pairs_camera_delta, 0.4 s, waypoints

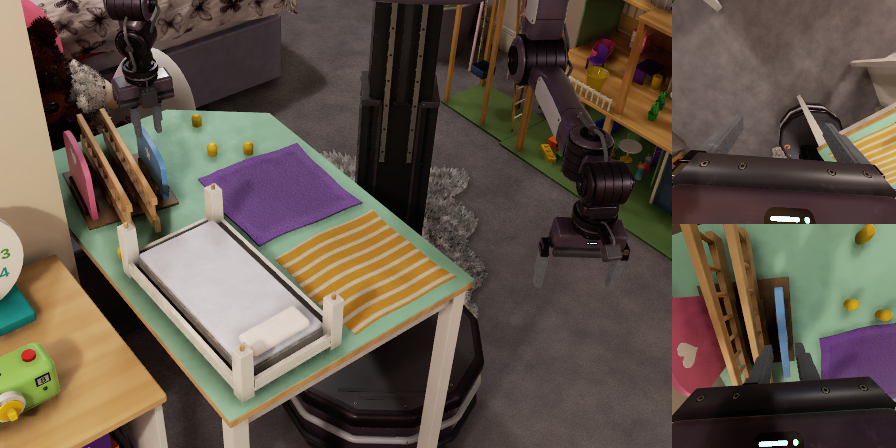R -384 -195 1855, -3 75 66, 89 -29 37, 30. L 398 94 1517, -5 75 66, -100 -4 -3, 110. Base. Camera 1964, 4 -75 -66

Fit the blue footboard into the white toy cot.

R: position x=-4 y=+50 z=+44 rotation rx=+0.3 ry=-0.5 rz=+0.6 | L: position x=+0 y=+0 z=+0 | base forward=+0 left=+0 turn_left=+0.0
